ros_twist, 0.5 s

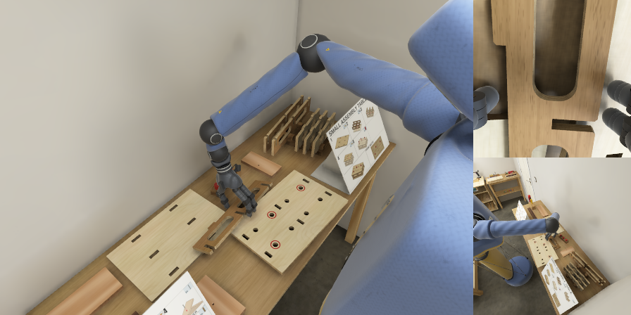R 692 -93 43, -33 -1 -94, -93 -19 32, 106, tips 0 -65 177, 15 64 178, -15 64 178. Base. Camera 45 472 1083, 56 -49 -67, -70 -72 -5

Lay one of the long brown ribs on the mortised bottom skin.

twist: {linear: {x: 0.001, y: 0.000, z: -0.001}, angular: {x: 0.00, y: 0.00, z: 0.00}}
gripper: {position: 0.093}
thumb: {thumb_x: 0.000, thumb_y: 0.014, thumb_z: 0.000}
index: {index_x: 0.000, index_y: -0.015, index_z: -0.001}
middle: {middle_x: 0.000, middle_y: -0.015, middle_z: -0.001}
cmd_vel: {linear: {x: 0.000, y: 0.000}, angular: {z: 0.000}}
